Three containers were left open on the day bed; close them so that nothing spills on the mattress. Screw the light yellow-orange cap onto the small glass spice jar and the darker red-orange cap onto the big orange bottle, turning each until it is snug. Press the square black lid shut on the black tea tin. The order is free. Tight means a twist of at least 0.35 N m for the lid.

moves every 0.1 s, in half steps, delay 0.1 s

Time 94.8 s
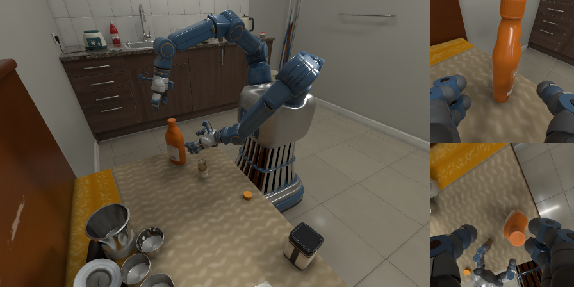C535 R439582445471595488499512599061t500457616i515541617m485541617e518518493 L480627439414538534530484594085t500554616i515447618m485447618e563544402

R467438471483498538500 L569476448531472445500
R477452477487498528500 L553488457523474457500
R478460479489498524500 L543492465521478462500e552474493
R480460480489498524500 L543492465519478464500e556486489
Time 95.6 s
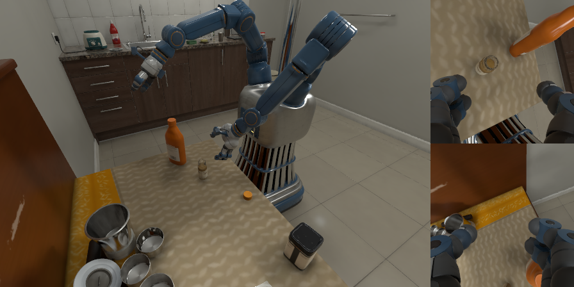C535 R428560434435569469486530594061t500457616i515541617m485541617e528510493 L504622420440576524470450581085t500554616i515447618m485447618e581519404

R485434464485496538500 L563524449515450450500
R483422460481496542500 L571536444515440444500
R485416456481494544500 L573550442509434444500
R491414452481494548500 L573560442503430446500
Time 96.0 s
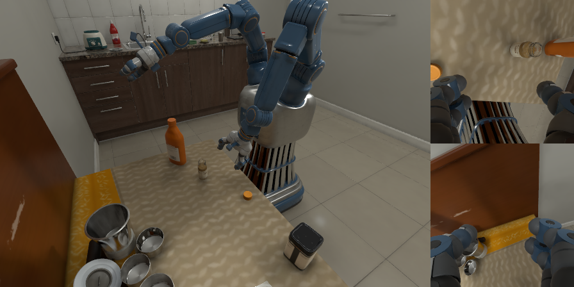C535 R424545426420543459473536589061t500457616i515541617m485541617e532510491 L518629409463592515425461554085t500554616i515447618m485447618e566508418

R499414448481492548500 L569564444497432450500
R505418448481490548500 L561560451493440456500
R511424448483488548500 L547548463493452468500
R521428442483486548500 L531534477492466480500
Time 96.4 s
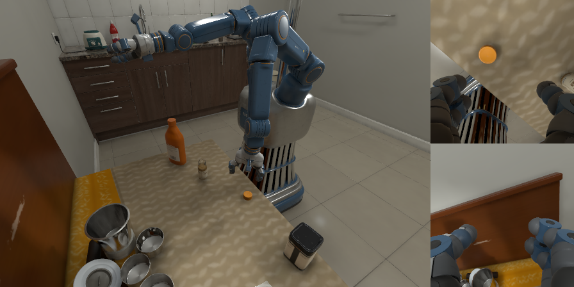C535 R425526415414506449454535582061t500457616i515541617m485541617e535515486 L532641398493600503401493511085t500554616i515447618m485447618e545516429

R529434441485484548500 L514516490496484490500
R536452437489482548500 L504504498
R544482429495478546500
R548522429503474536500e482562484
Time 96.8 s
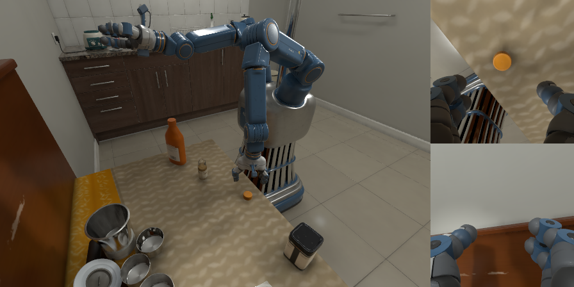C535 R432514401426471440433523571061t500457616i515541617m485541617e535525481 L535644395499600501400499500085t500554616i515447618m485447618e539522432

R547564441511476522500
R545592459518478510500
R545602477520482502500 L502500502
R542606493520484498500e534518485
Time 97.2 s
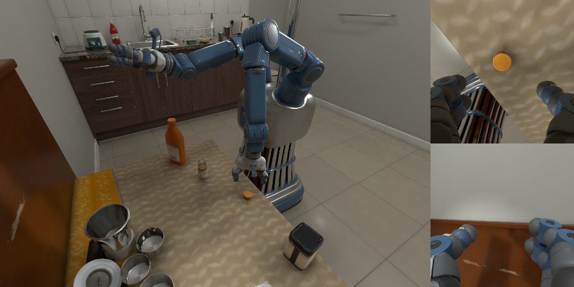C535 R442529390443468425419506559061t500457616i515541617m485541617e534536477 L535645396499600501400499501085t500554616i515447618m485447618e539522432

R542606509518486498500e536520483
R542606519516488496500e536514487
R541602523514488494500e532514489
R541604527514488494500e528522489
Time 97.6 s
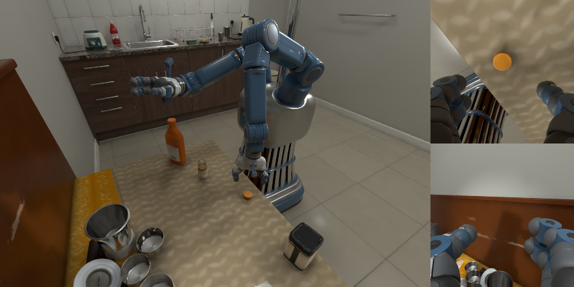C535 R452553392450479416414501551061t500457616i515541617m485541617e542539474 L535645396499600501400499501085t500554616i515447618m485447618e539522432

R541602531514488496500e524524491
R541602535514490496500e522528491
R539598541512490496500e522530493
R539598545510490496500e516538492
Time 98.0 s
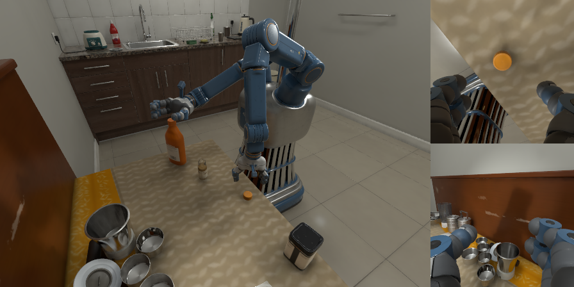C535 R461576400457490410410498543061t500457616i515541617m485541617e548544472 L535645396499600501400499501085t500554616i515447618m485447618e539523432

R537596551508492496500e510536494
R537592555506492496500e510534496
R537594557506492498500e492526500 L500500500
R537594557506492498500e484524502
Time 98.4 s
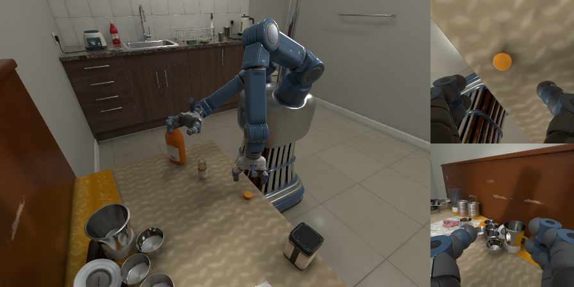C535 R469597411463497407407498537061t500457616i515541617m485541617e551552470 L535645396499600501400499501085t500554616i515447618m485447618e539522432

R537592559506492496500e476526501
R539592559506492496500e478532503
R537592557506492498500e468534507
R537594557506492498500e458536511
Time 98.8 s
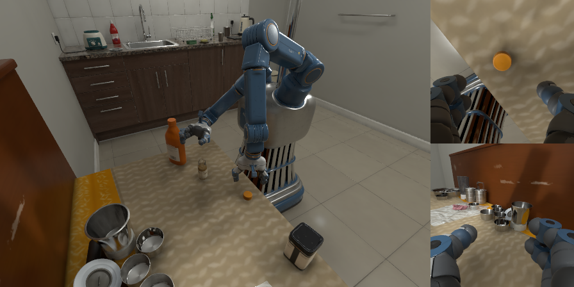C535 R478619425468502405405499532061t500457616i515541617m485541617e547559471 L535645396499600501400499501085t500554616i515447618m485447618e539523432

R537592559506492496500e446530517
R537594559506492496500e441534521
R535586555506492498500e437540527
R533578549506494498500e441538529
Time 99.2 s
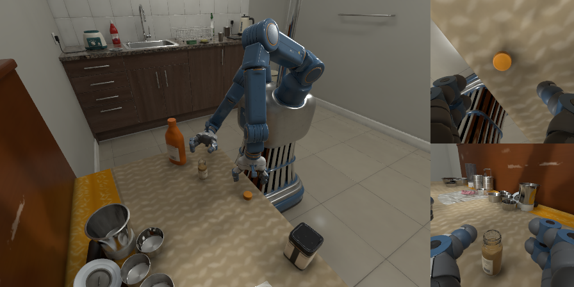C535 R485639438474507404404499526061t500457616i515541617m485541617e536566474 L535645396499600501400499501085t500554616i515447618m485447618e539523432

R525560539504494498500e457534525
R517542526504496498500e470524519
R508518512
R500502502
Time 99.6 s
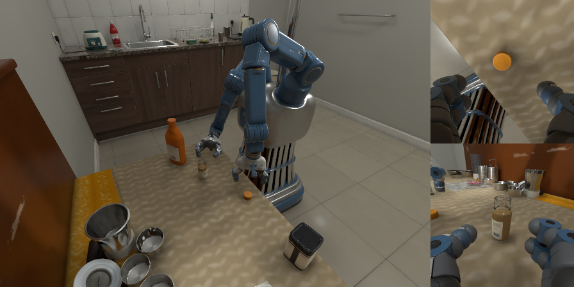C535 R490651445477510403403500523061t500457616i515541617m485541617e526574479 L535645396499600501400499501085t500554616i515447618m485447618e539522432

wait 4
L500500502
hold
hold
hold
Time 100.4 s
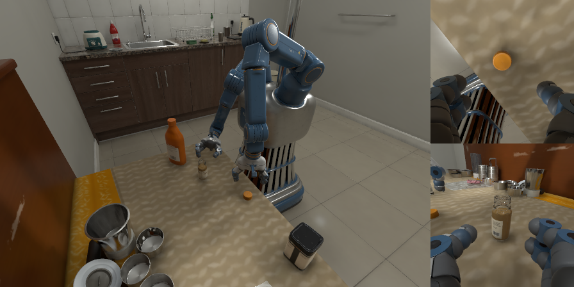C535 R490651445477511403403500523061t500457616i515541617m485541617e525574480 L535645396499600501400499501085t500554616i515447618m485447618e539523432

L496496486500504498500
L493490474498508498500
L494492482
L498496494500502500500
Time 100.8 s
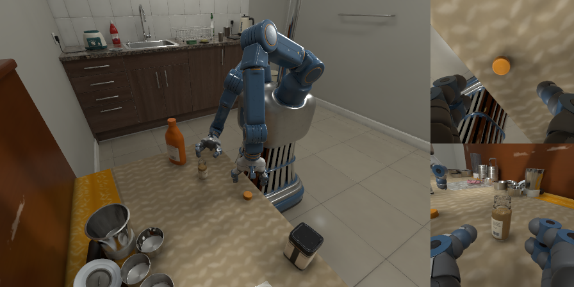C535 R490651445477511403403500523061t500457616i515541617m485541617e525574480 L534644392500600500400500504085t500554616i515447618m485447618e538523433

hold
hold
R496514482e488508508 L502520500t500497501i500501500m500502500
R493528464e478518515 L502540502t500491501i500507500m500508500
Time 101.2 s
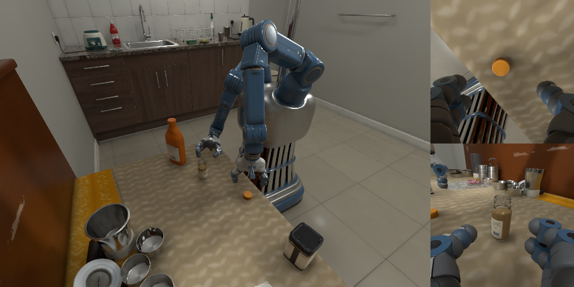C535 R490651445477511403403500523061t500457616i515541617m485541617e525574480 L534644392500600500400500505085t500554616i515447618m485447618e538524433

R487536450e467520523 L500556502t500488500i500511499m500511500
R487534444500498500500e475524521 L500562500t500489500m500512500
R487524446e492524512 L500558500t500490500i500511500m500511500
R489516452e504520504 L500548500t500498500i500502500m500502500
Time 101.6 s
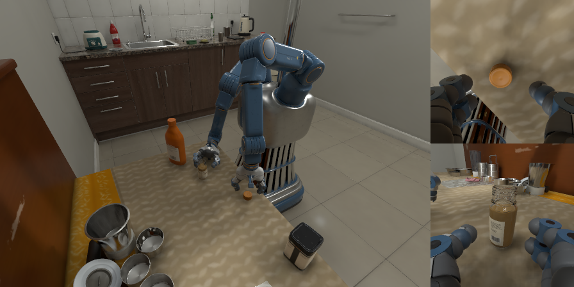C535 R488659433478510403403500522061t500457616i515541617m485541617e520578484 L534657392501600500400501505065t500544616i515456617m485457618e537533428

R491510460e508516500 L500536500t500492498i500506499m500506499
R493506466 L500528500498500502500t500497500i500504500m500504500
R494502480 L500516502t500496499m500504499
L500504500t500492498i500507499m500508499
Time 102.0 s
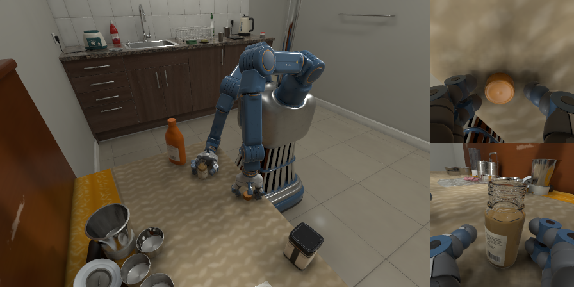C535 R486661424478510403402500522061t500457616i515541617m485541617e521582484 L534665392500600500400500504053t500538616i515461617m485462617e537540425

Lt500499500i501500500m500501500
Lt500501500i500501500
Rt500503500i500497500m500497500 Lt500500501i500502500m500501500
R502500502500502500500t500508500i500492500m500492500 Lt500496501i500508501m500507501
R502500504t500512500i500488500m500488500 Lt500491500i500511500m500510500
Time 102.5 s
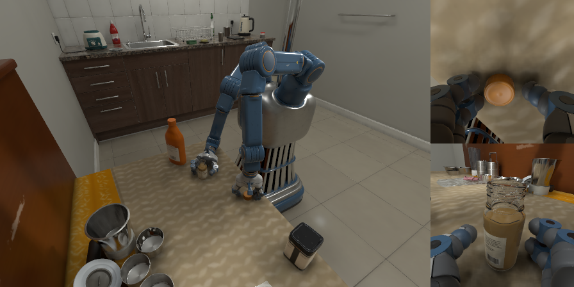C535 R485661424478510403403500522061t500457616i515541617m485541617e521582484 L534665392500600500400500505049t500536615i515464617m485465617e537540425

Rt500512500i500488500m500488500 Lt500496499i500503499m500503499
R500498502t500512500i500488500m500488500 Lt500499500i500502500m500502500
Rt500504499i500496499m500496499 Lt500496500i500504500m500504500
Rt500508496i500494497m500493497 Lt500495499i500505499m500505499
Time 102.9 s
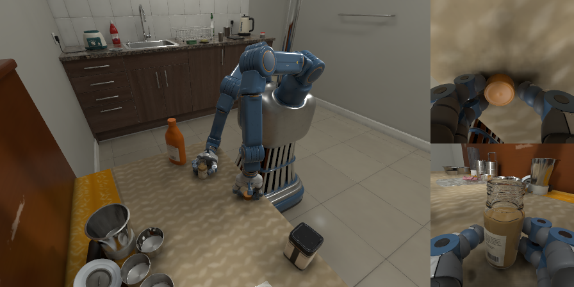C535 R486661425477510403403500523039t500468616i515530618m485531618e521582484 L534665392500600500400500505037t500530615i515470617m485471617e537540425

Rt500514493i500490495m500489495 Lt500499500i500502500m500502500
Rt500515492i500489495m500488495 Lt500499500i500501500m500501500
Rt500516493i501488496m500487495 Lt500496499i500503499m500503499
Lt500492497i500506498m500506498
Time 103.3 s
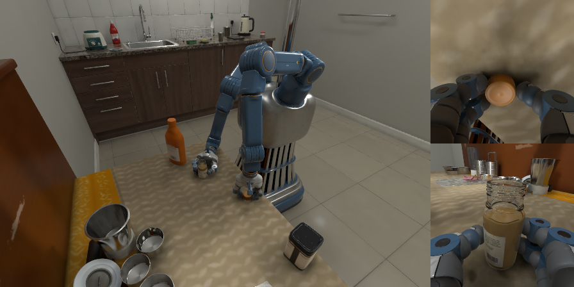C535 R486661425477510403403500523037t500470615i515529617m484529617e521582484 L534665392500600500400500505033t500529615i515473617m485473617e537540425

Li500507498m500507498
hold
hold
Lt500495498
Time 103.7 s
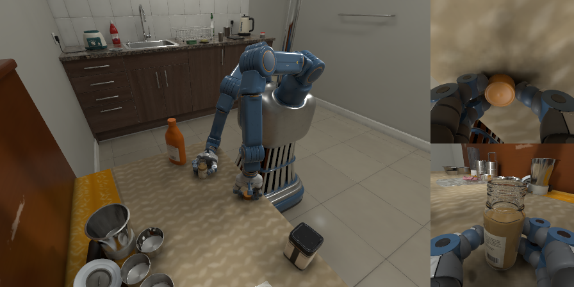C535 R486661425477510403403500523036t500470615i515529617m484529617e521582484 L534665392500600500400500505029t500526615i515474617m484475617e537540425

Li499505498m501505498
hold
Lt500496499
Li499504499m501504499
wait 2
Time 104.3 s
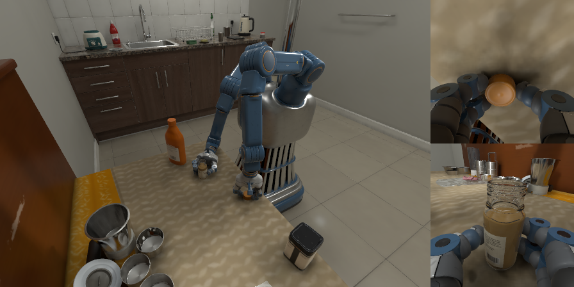C535 R486661425477510403403500523036t500470615i515529617m484529617e521582484 L534665392500600500400500505030t500527615i515474617m485475617e537540425

L500472502t500495498i499505498m501505498
L494444506t500492497i499507497m501506497
L473428523500502500500
L453424541502504500500i499507497m500507497
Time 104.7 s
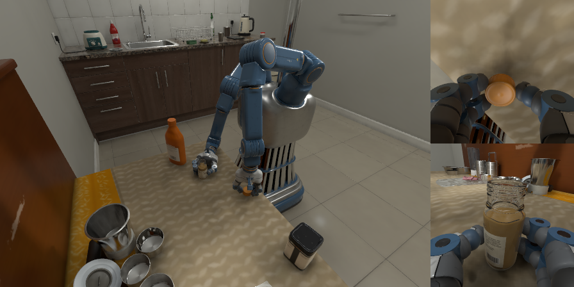C535 R486661425477510403403500523036t500470615i515529617m484529617e521582484 L533657393500600499400500505029t500527615i515474617m485475617e537535427

L437430555500506500500t500492497
L427440562500506500500
L422450566500506498500m501507498
L420456568500506498500
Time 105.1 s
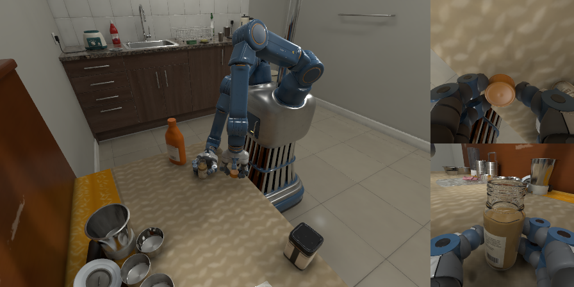C535 R486661425477510403403500523036t500470615i515529617m484529617e521582484 L518642405499600500400499509029t500526615i515475617m484475617e532524444

L418462570500506500500
L416470572500506500500
L416478570500506500500
L422486566500506500500
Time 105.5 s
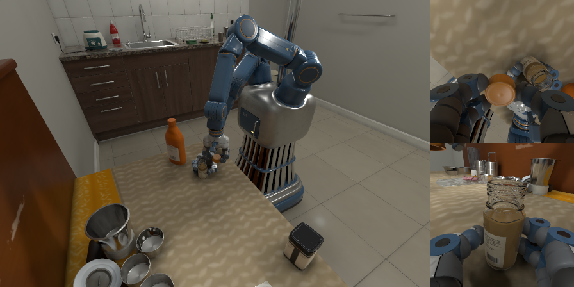C535 R486661425477510403403500523036t500470615i515529617m484529617e521582484 L499634421500600499401500514029t500526615i515475617m484475617e527522463

L439492553
L455496539500502502500
L478498519
L494500506502502500500
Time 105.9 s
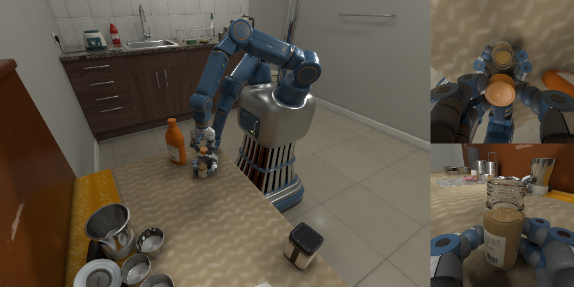C535 R486661425477510403403500523036t500470615i515529617m484529617e521582484 L486633431500600499401500516029t500526615i515475617m484475617e524525473

hold
hold
L498504484498500502500
L495508466496500502500
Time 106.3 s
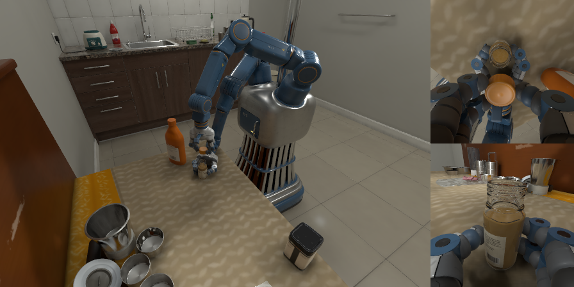C535 R486661425477510403403500523036t500470615i515529617m484529617e521582484 L486633431500600500401500517029t500526615i515475617m484475617e524526473

L493516464
L495522470498500500500
L496524484
L500520494
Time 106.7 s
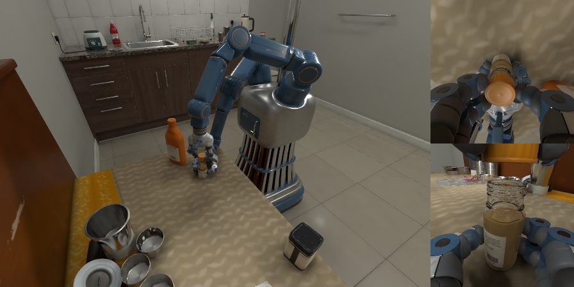C535 R486661425477510403403500523036t500470615i515529617m484529617e521582484 L485637424500600498401500517029t500526615i515475617m484475617e523530469

hold
L502502500
Rt500515494i500488495m501487495
hold
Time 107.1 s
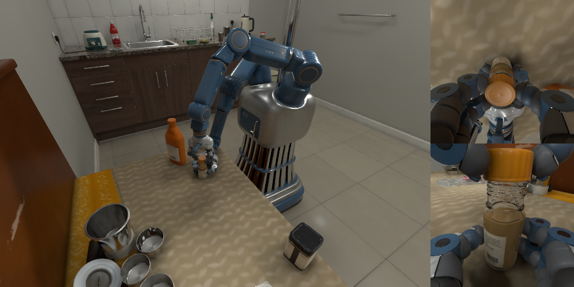C535 R486661425477510403403500523036t500470615i515529617m484529617e521582484 L485639423499600498401500517029t500526615i515475617m484475617e522532467

hold
L500502502
L498506502i498506498m502507497
L498506500e496512508
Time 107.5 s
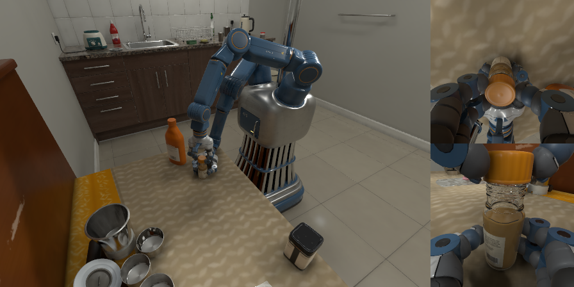C535 R486661425477510403403500523036t500470615i515528617m485529617e521582484 L485640424499600498401500517029t500526615i515475617m484475617e522532468

L500506500e496512508
Le498506502
hold
hold
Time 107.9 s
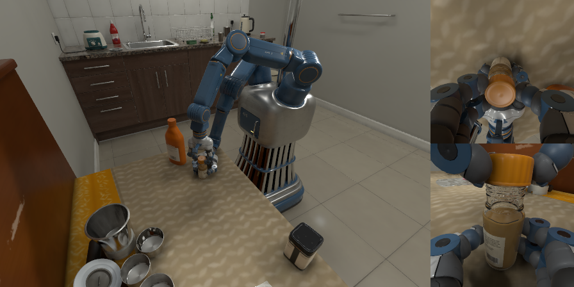C535 R486661425477510403403500523036t500470615i515528617m485529617e521582484 L484640423500600498401500517029t500526615i515475617m484476616e521534469

hold
L500504502
L502504504
hold
L502504502
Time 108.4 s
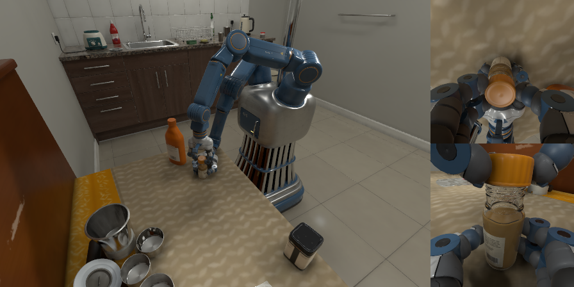C535 R486661425477510403403500523036t500470615i515528616m485529617e521582484 L485640424500600498401500517029t500526615i515475617m485476616e521534469

L502504500i498507498
L502504498
L500504498
L498504498
hold
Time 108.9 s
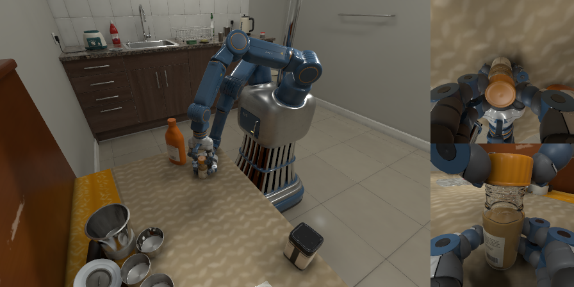C535 R486661425477510403403500523036t500470615i515528616m485529617e521582484 L485640423500600498401500517029t500527615i515475617m485476616e521534468

L498504502
hold
L500504504
hold
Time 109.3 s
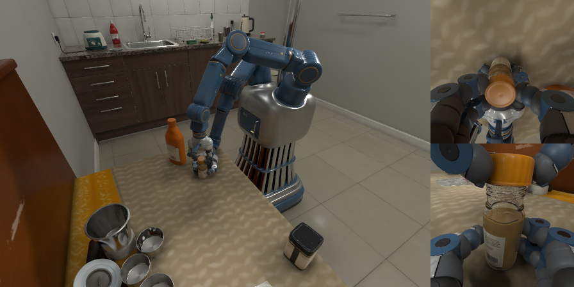C535 R486661425477510403403500523036t500470615i515529616m485529617e521582484 L484640423500600498401500517029t500527615i515475617m485476616e521534468

hold
L502504500
hold
hold
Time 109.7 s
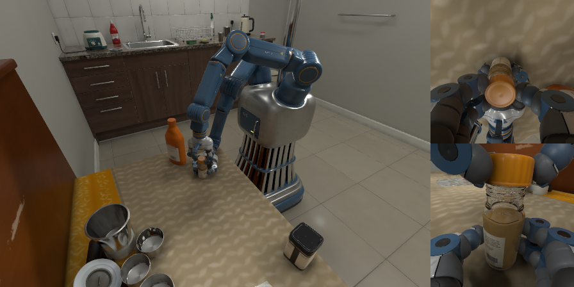C535 R486661425477510403403500523036t500470615i515528616m485529617e521582484 L484640424500600498401500517029t500527615i515475617m485476616e521534469

hold
L500506502m502505499
L500506504
L502504504
L504504502
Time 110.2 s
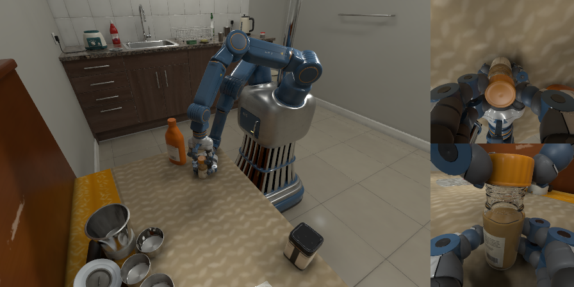C535 R486661425477510403403500523036t500470615i515528616m485529617e521582484 L484641424500600498401500517029t500527615i515475617m485476616e521534469

L504506498
L504506496
L500504496
L498506496
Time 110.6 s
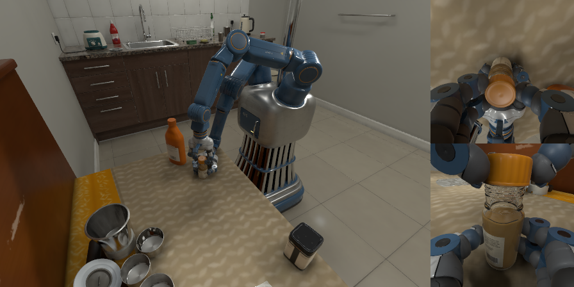C535 R486661425477510403403500523036t500470615i515528616m485529617e521582484 L485640423500600498401500517029t500527615i515475617m485475617e521534468

L496506498
L496504502
L496506504
L498506506
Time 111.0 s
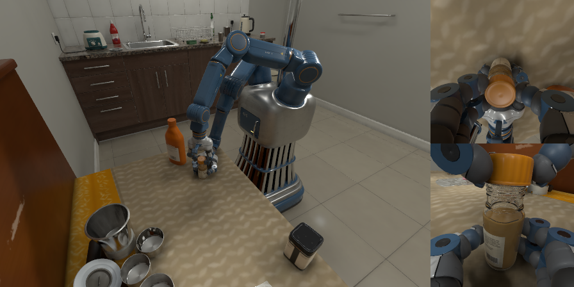C535 R486661425477510403403500523036t500470615i515528616m485529617e521582484 L484641423500600498401500517029t500526615i515475617m485475617e521534468

L500504506
L502504502
Ri501489496 L504506500
L502506500
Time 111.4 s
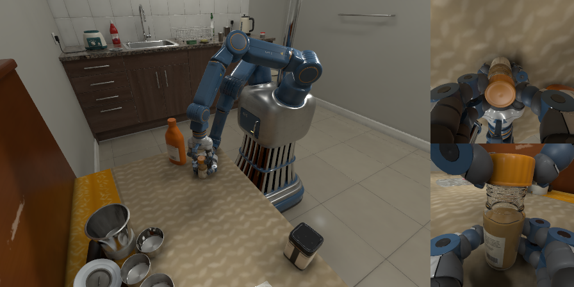C535 R486661425477510403403500523036t500470615i515529616m484529617e521582484 L484640424500600498401500517029t500527615i515475617m485475617e521534469

hold
hold
L502478508
L506460520
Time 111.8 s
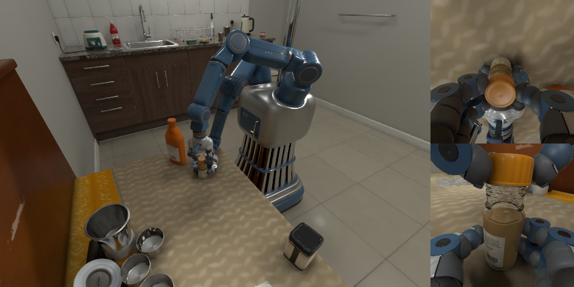C535 R486661425477510403403500523036t500470615i515529616m485529617e521582484 L484640424500600498401500517029t500526615i515475617m485475617e521534469

L509466534
L509482542t500493497i497507497
L505492528
L502498510
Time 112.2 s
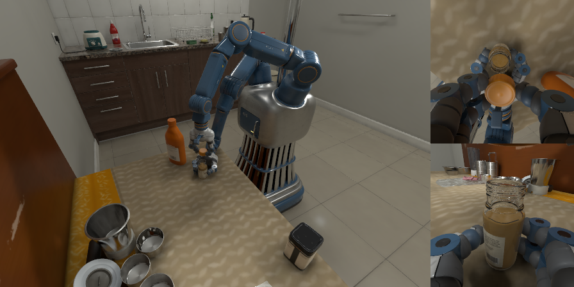C535 R486661425477510403403500523036t500470615i515529616m485529617e521582484 L486634431499600498401500517029t500526615i515474617m485475617e523527474

hold
hold
L498502484498500500500
L495506468496500500500
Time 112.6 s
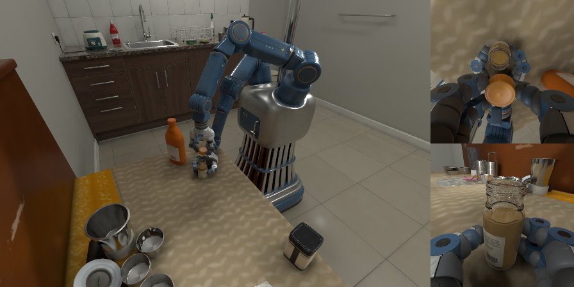C535 R486661425477510403403500523036t500470615i515529616m485529617e521582484 L486634431499600497401500517029t500526615i515474617m485475617e523527475

L495514466
L495518472498500500500
L498520484
L500518494
